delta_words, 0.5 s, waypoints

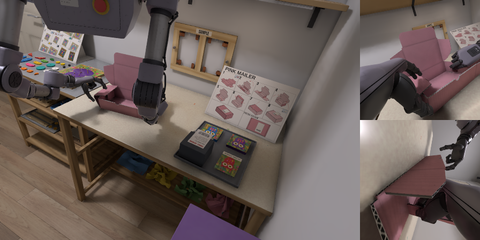R -116 642 1049, 14 52 85, -98 -3 18, 0, tips 11 38 124, 21 49 125, 5 51 125, -12 43 56, -28 40 51. L -370 581 1025, 54 83 16, -45 45 -77, 79, tips 15 0 125, 25 -93 126, 5 -94 125, -11 -40 66, -27 -37 59. Base. Camera 676, 7 56 82, 99 -12 0

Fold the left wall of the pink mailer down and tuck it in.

R right 1 down 5 tipnear 1t509535482i498479490m500487493r500500500l500500500 L left 16 down 5 away 7 tipaway 1 tipright 1t500500500i500500500m500500500r500500500l500500500 B500500500
